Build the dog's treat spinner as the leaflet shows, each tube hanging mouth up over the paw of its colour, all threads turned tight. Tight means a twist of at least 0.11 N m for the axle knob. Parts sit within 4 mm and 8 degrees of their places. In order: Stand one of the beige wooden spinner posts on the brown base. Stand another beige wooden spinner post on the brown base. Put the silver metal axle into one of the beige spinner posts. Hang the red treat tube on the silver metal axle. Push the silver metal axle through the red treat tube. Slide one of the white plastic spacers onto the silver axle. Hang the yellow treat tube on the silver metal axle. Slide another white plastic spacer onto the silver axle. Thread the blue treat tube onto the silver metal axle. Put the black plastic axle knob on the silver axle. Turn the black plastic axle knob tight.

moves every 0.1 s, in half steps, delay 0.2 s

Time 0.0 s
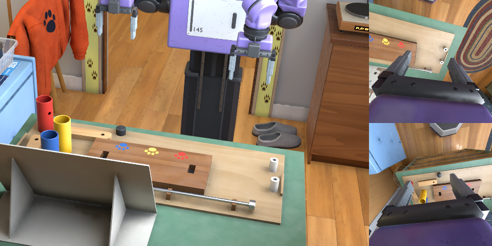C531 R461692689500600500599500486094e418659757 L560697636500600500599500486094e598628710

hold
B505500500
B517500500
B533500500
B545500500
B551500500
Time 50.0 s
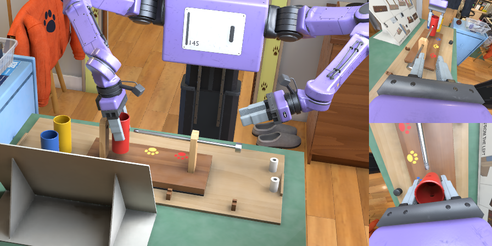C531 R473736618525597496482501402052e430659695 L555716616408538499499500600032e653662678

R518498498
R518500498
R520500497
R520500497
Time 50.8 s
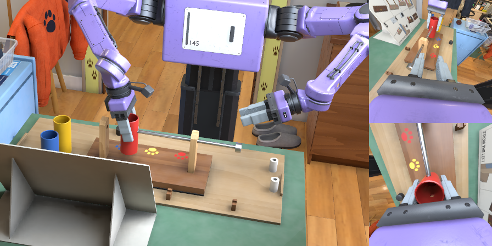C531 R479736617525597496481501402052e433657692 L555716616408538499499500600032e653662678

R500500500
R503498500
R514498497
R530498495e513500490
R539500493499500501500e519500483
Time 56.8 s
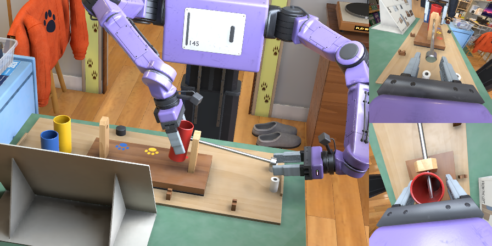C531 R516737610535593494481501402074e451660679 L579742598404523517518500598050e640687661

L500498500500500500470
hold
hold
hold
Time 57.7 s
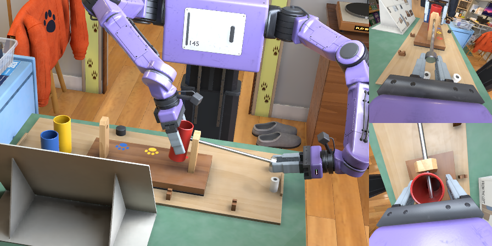C531 R516737610535593494481501402074e451660679 L579740598405525517518500598027e640685661

L501476501498500487500
L501474501497500489500
L501476501497500489500
L501478501498500490500
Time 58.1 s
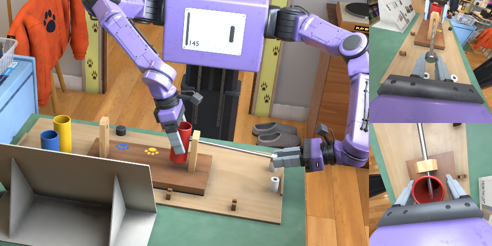C531 R516737610536593494481501402074e451660679 L579736598407533517517499598027e642680663

hold
L500492500
hold
hold
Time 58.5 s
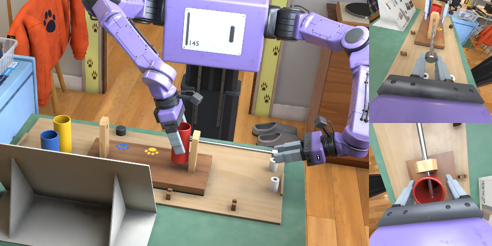C531 R516737610536593494481501402074e451660679 L579734598409537516517499599027e642676664

hold
hold
R499500499500500500472
hold
R500500500
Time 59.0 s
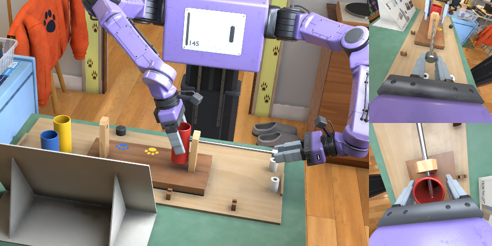C531 R516737610535593494481501402072e451660679 L579733598409537516517499598027e642676664

hold
L499500501
R496500502500500500492 L486500503
R492498503 L472500506
R490498502 L456500508
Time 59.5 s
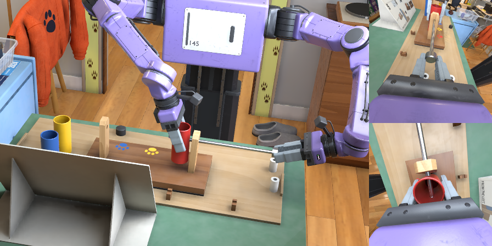C531 R516737609535593494481501402052e451660679 L579733598409537516517499598027e642676664

R493498502 L446500510
L441498513
R504500501 L441500513
L452500510
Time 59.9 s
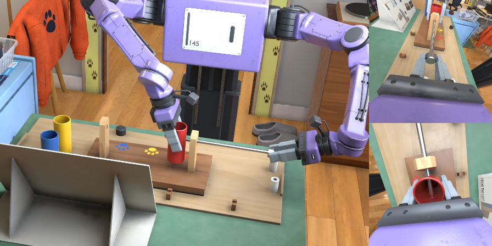C531 R514737610536593494481501402052e450660679 L573733599409537516517499598027e641675663

L452500510
L452498510
R499500501 L452498510
L452500510e490498496
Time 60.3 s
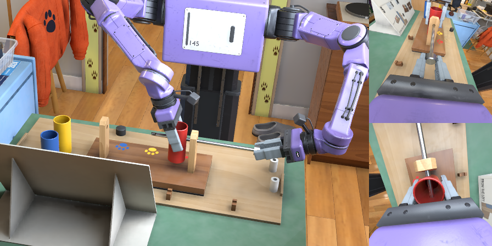C531 R514737610535593494481501402052e450660679 L563734601409537516517499598027e639674662

L452500510e491504495
L456500508e490500496
L462500508
L475500506
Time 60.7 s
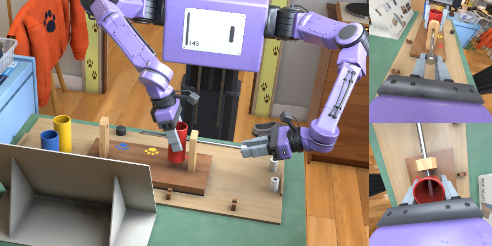C531 R514737610535593494481501402052e450660679 L555734603409537516517499598027e636674661

R500498500500500500522
L496500502
hold
hold
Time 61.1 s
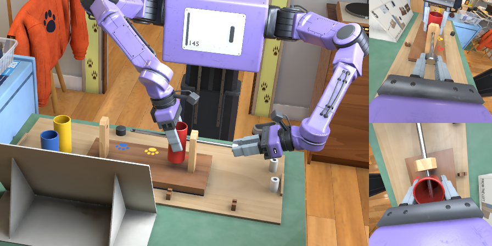C531 R514737610535593494481501402069e450660679 L551734603409537516517499598027e635673660

hold
hold
L499496501498500496500
L499492501497500492500
L497490500497500489500
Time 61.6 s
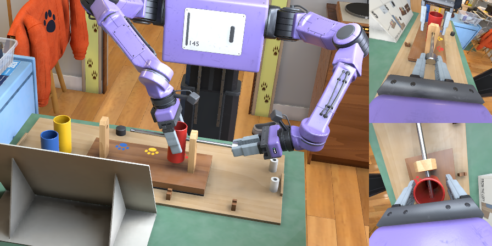C531 R514737610535593494481501402074e450660679 L551733603409537516517499598027e635673660

R499500501 L496488502498500490500
L497488500498500490500
L497488500498500490500
R500500500 L497488500498500490500
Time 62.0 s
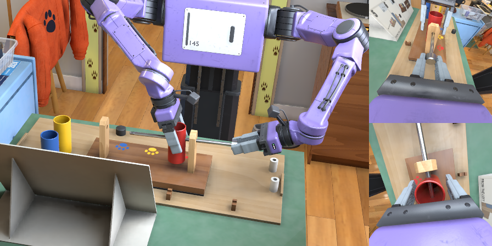C531 R514737610535593494481501402074e450660679 L550732604411544515517500599027e634669661

L496490502498500493500
L499494501
hold
L500498500500500500500
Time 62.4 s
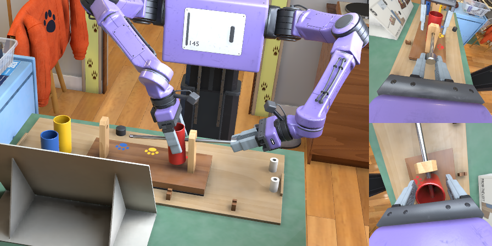C531 R514737610535593494481501402074e450660679 L550730604414549515517500599027e633665661

hold
hold
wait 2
L500500500500500500523
hold
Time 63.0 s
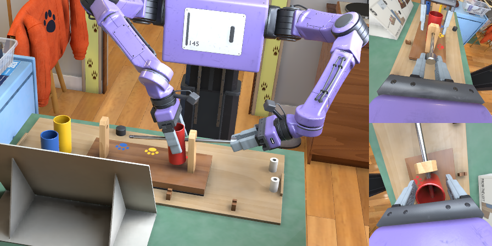C531 R514737610535593494481501402074e450660679 L550730604414549515517500599027e633665661

hold
hold
R497486500 L510494498
R493462502e490490510 L528482497
R490434502 L548472493
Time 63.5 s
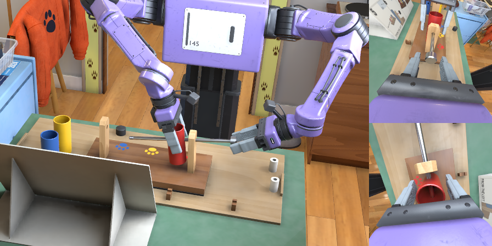C531 R514737610535593494481501402074e450660680 L550730604414549515517500599050e633665661

R486410503 L561466492
R471404511497500500500 L566482489
R443414525494502503500e453462552 L570510487500500497500
R410430539492504503500e428468572 L576544484501502496496
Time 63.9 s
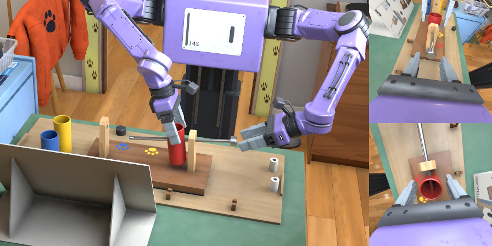C531 R512725610536593494481500402074e447654684 L558725602414549515517500599050e637664664

R385442551489506506500e413474591 L587568481500502494500
R370450558487506507500e409484604 L591584480500502494500
R367454564487506507500e411498611 L591590480
R367458564487506507500e415512612 L576584484498500496500
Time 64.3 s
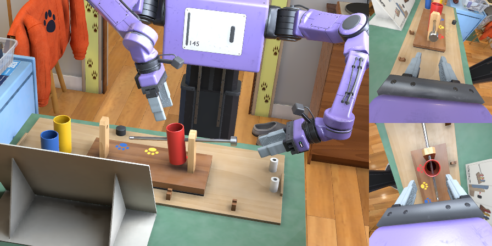C531 R496713617533593487478494403074e433649698 L572733599415551515518499598046e640670663

R368462562487506507500e423526612 L552568489
R384470555489506509500e438534596 L528546494
R408478544493504507500 L511524497
R440486528496502504500 L504508498
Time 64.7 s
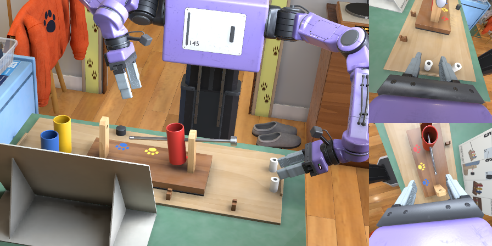C531 R473705628529593477475484404074e419653718 L585747596416552515518500598046e639679661

R471494513 L501502499
hold
hold
hold
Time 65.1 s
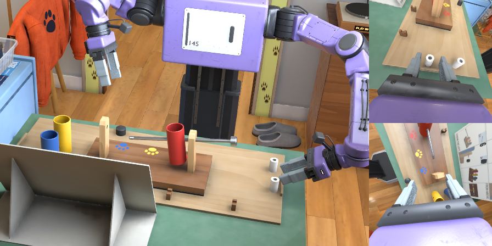C531 R463702633527593474474481405074e416656724 L586749596416553515518500598046e639680661

hold
hold
L493512502
L486526503
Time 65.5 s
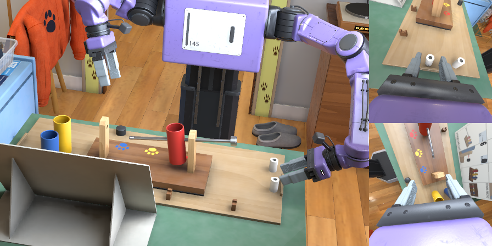C531 R462702633526593474474481405074e416656724 L586749596416553515518500598046e639680661

L478540506501502499500
L475544506
L475540506
L479534505
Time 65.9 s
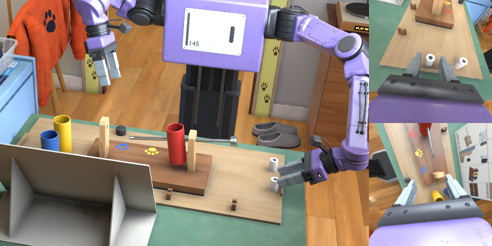C531 R463702633526593474474481405074e416656724 L583754597417553516518499598046e637682659

L486520503
hold
hold
hold
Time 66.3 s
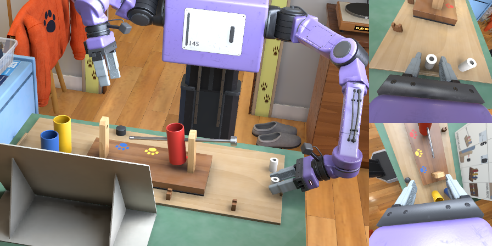C531 R462703633526593474474481405074e416656724 L580759597417553516519499598046e635684658

L500500500499500499467
hold
hold
hold
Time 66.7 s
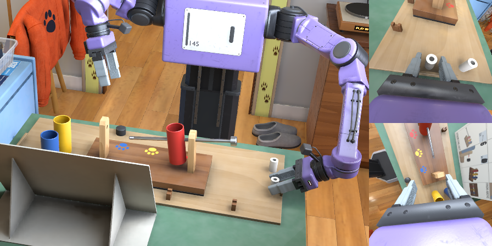C531 R463703633526593474474481405074e416656724 L580759597417554516519499598023e635684658

L500496500
L500480500
L500464500
L501454501
L501454501
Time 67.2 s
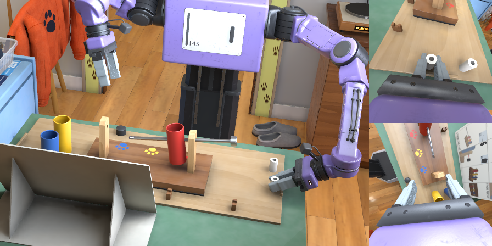C531 R463703633526593474474481405074e416656724 L580757597417554516518500598023e636682659

L500470500
L500486500
L500496500501500501500
hold
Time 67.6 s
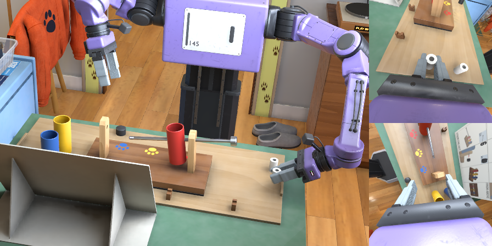C531 R462702633526593474474481405074e416656724 L580751597417554516518500598023e637678660

hold
L493478516503496500500
L484456534506488500500
L463426553513476501500
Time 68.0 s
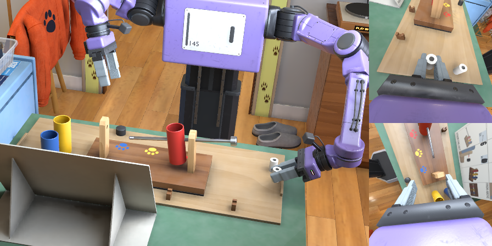C531 R463703633526593474474481405074e416656724 L580750597417553516518499598023e638678661

L442410569521466501500
L418404574528456502500
L400412573534448505500e533426564
L381424566538442509500e517440549
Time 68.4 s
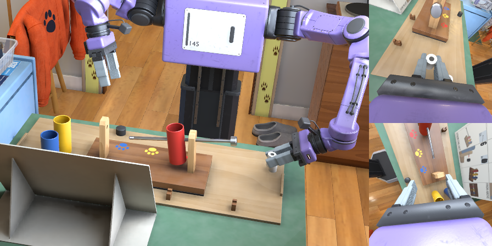C531 R463702633526593474474481405074e416656724 L572737607415552507502490600023e646663671

L370436558540440513500
L364448550541436517500
L361460544543436522500
L365472537543440525500
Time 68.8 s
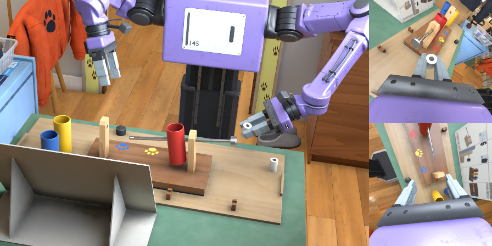C531 R463702633526593474474481405074e416656724 L551724618413548488470467589023e647654677

L373482531540444525500e503608445
L382486522539448526500e487640432
L384488514535448530500e462648427
L381490508533448535500
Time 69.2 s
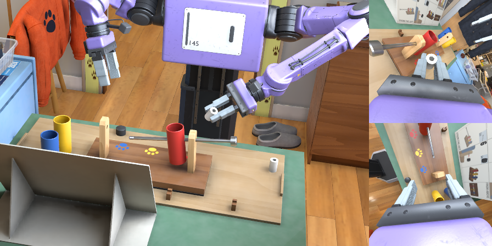C531 R462702633526593474474481405074e416656724 L527720625415542468448442562023e646668668

L368496502535446542500
L356502498536444549500
L350512489537444552500
L350524481535446553500e321616476
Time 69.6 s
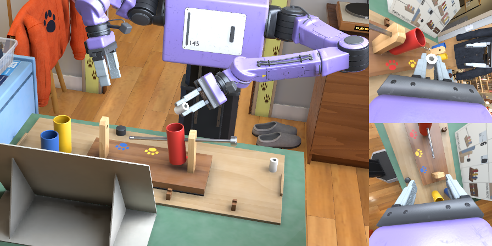C531 R463702633526593474474481405074e416656724 L505719626420535451447421530023e629690656

L359536468531452552500
L373546459525458549500
L404548455518470536500
L437544462510480524500
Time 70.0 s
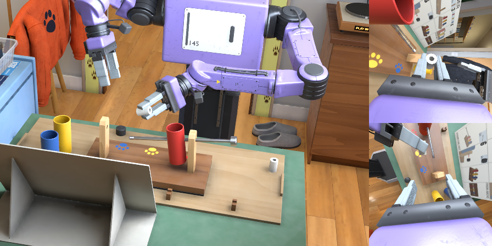C531 R462703633526593474474481405074e416656724 L480723622429524433470405498023e599709654

L468530475506490511500
L488516486503496506500
hold
hold
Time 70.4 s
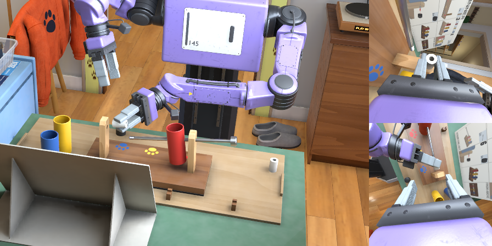C531 R462703633526593474474481405074e416656724 L469729616435519427484402489023e588716657

L500502500
L500504500
L503516500
L504532498
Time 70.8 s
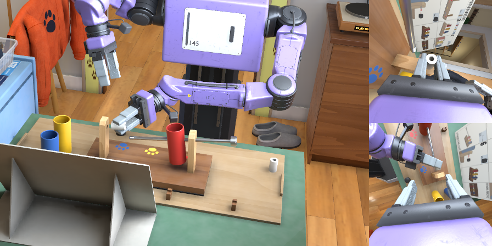C531 R462703633526593474474481405074e416656724 L469730616435519427484402489023e588716658

L507546498
L508548497e505534515
L511536497e509534517
L514522497e512530514
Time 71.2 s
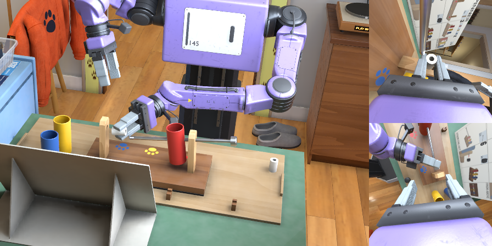C531 R462703633526593474474481405074e416656724 L470737615435519427484402489023e589720659

L517508497e514518508
L518502498
L523496497
L530496495
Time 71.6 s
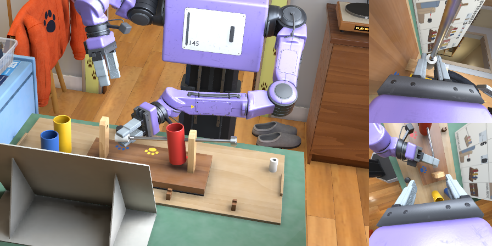C531 R462702633526593474474481405074e416656724 L472739615435519427484402489023e592724661

L534494494
L534496494
L524496495
hold
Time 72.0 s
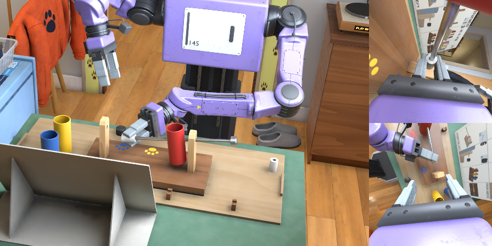C531 R462703633526593474474481405074e416656724 L478739614435519427484402489023e597723660

hold
hold
L510498498
L520498497
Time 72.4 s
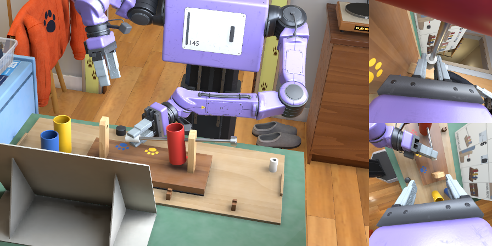C531 R462703633526593474474481405074e416656724 L479738613435519427484402489023e599723660

L527496495
L525496497
L517498497
L507498498500500500519
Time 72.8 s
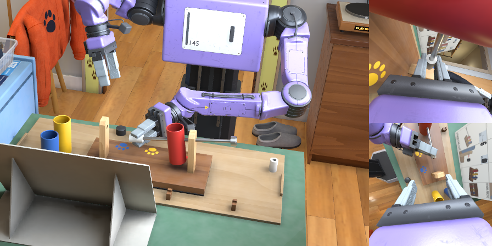C531 R463702633526593474474481405074e416656724 L483738613435519427484402489023e602723660

hold
hold
hold
hold
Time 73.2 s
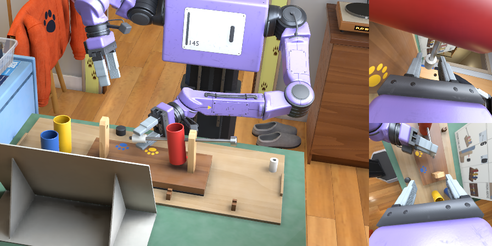C531 R462703633526593474474481405074e416656724 L484738613435519427484402489042e603723660

hold
R486508500502488504500 L505498524
R472516501503476508500 L508494547
R450530500507456513500 L510490565
R435542499510442515500 L513484565
R422552497513432515500e502520463 L519462543
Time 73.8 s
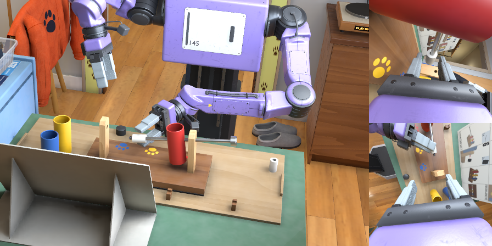C531 R458705633525595479487482402074e416657723 L485737619435519427484402489042e605724660

R416556498514428514500e503524459 L530438515
R416560498516426510500 L548412493
R416564498516426507500 L568394484
R419570498514428503500 L584388481
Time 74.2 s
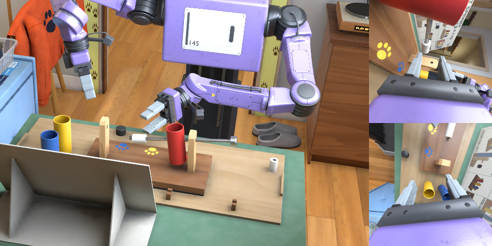C531 R444715632522597498531491405074e416660716 L490728624435519427484402489042e610720659

R424572499513432501500 L594388480
R438566499511446500500 L596394478
R456554500508464500500 L593402478
R477534501504480501500 L577422483
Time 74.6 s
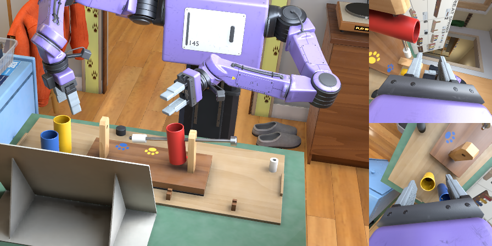C531 R430727632519597515567498425074e418665707 L506709620435519427484402489042e625709658

R492514500501492501500 L559444487
L534468494
hold
hold
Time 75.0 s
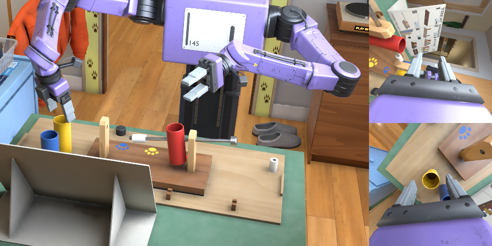C531 R427731632518597519573500432074e419666705 L517698618435519427484402489042e635702660

hold
R500500500 L500498500
R501504501
R501524501e494518500
R503550503500502500500
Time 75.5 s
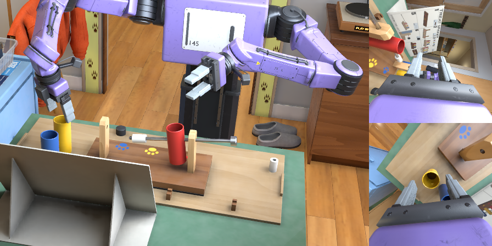C531 R427731632518597519573500431074e419666705 L517697618435519427484402489042e636702660

R503568503
R503574503
R504570504
R504562504
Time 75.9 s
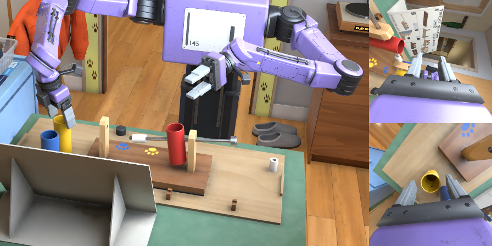C531 R428740632518597519572500431074e418671704 L517697618435519427484402489042e636702660

R503540503
hold
hold
hold
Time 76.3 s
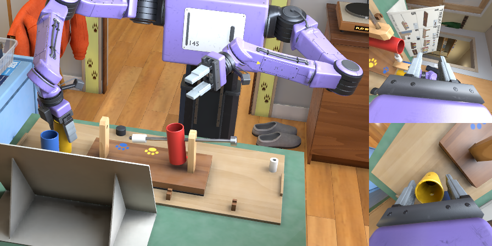C531 R428750633518597519572500431074e418673703 L517697618435519427484402489042e636702660

R501498501500500500465
hold
R500500500
hold
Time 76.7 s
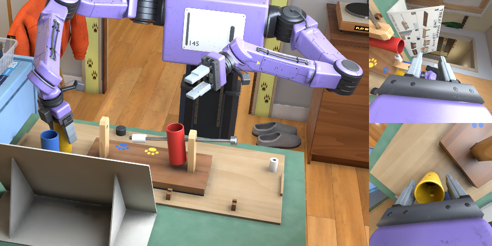C531 R428750633518597519572500431052e418673703 L517697618435519427484402489042e636702660

R500498500
R500482500
R500464500
R500452500
R500454500e497490511
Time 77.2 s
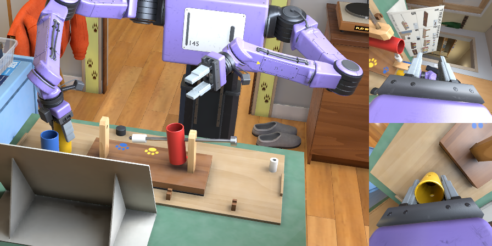C531 R428748633518597519572500431052e418672704 L517697618435519427484402489042e636702660

R501468501e497496506
hold
R500496500500500500500
hold
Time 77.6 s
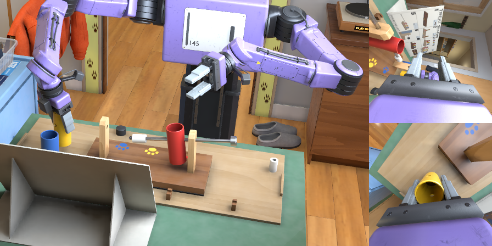C531 R428741633518597519572500431052e418671705 L517697618435519427484402489042e636702660

hold
R504472498500504500500
R511440497500508500500
R528402491499518501500
